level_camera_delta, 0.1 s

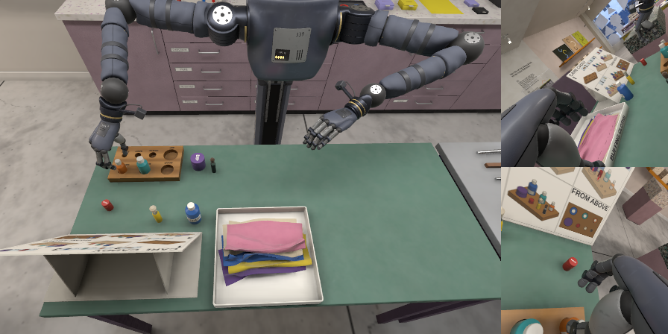R -414 697 540, -1 100 3, -45 2 -89, 46, tips 15 16 125, 24 78 126, 7 77 125, -10 40 66, -21 39 60. L 219 621 561, -44 84 -32, 71 54 45, 65, tips 15 -7 124, 21 -87 126, 4 -87 125, -12 -88 121, -27 -89 109. Base. Camera 826, 2 80 59, 100 -3 0

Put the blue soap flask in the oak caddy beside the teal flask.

R516495487498482499503t500499500i500501500m499501500r500500500l499500500 L500500500500500500501t500500500i500500500m500500500r500500500l500499500 B500500500
